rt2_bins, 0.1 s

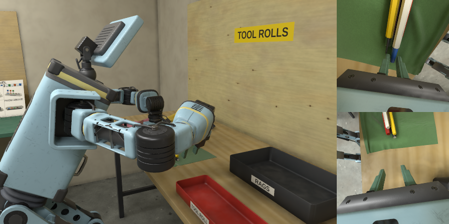R 461 -263 96, 1 47 -88, 99 14 8, 44. L 431 37 32, 0 0 -100, -99 -13 1, 19. Base. Camera 11 -1136 501, 37 90 -24, 92 -39 -2

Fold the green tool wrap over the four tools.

0 127 129 128 126 128 128 154 128 128 129 128 128 128 192 128 128 128
